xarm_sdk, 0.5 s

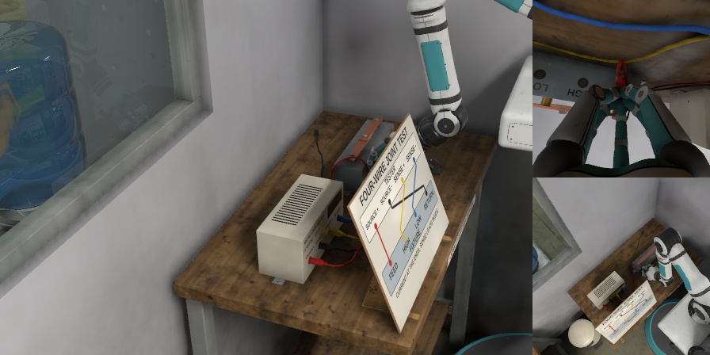R 494 -37 62, 72 0 -69, 45 75 48, 7, tips 0 -12 147, 11 -4 148, 6 8 146, -7 10 148, -11 -3 147. Base. Camera -12 1611 1069, 38 -77 -51, -91 -42 -5
arm.set_servo_cartesian([494.3, -36.9, 62.0, 145.5, 33.0, 128.4])
arm.set_gripper_position(40)
arm.move_thumb(0.0, -12.5, 147.2)
arm.move_index(11.0, -4.3, 147.7)
arm.move_middle(6.3, 8.1, 146.3)
arm.move_ring(-7.3, 10.0, 147.5)
arm.move_little(-11.0, -3.2, 147.0)
base.move(0.0, 0.0, 0.0)

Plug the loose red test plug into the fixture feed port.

arm.set_servo_cartesian([496.8, -35.9, 65.1, 147.8, 23.7, 122.1])
arm.set_gripper_position(0)
arm.move_thumb(0.0, -2.4, 146.6)
arm.move_index(0.3, 0.1, 147.7)
arm.move_middle(0.1, 0.2, 147.7)
arm.move_ring(-0.1, 0.4, 147.2)
arm.move_little(-0.3, 0.0, 147.5)
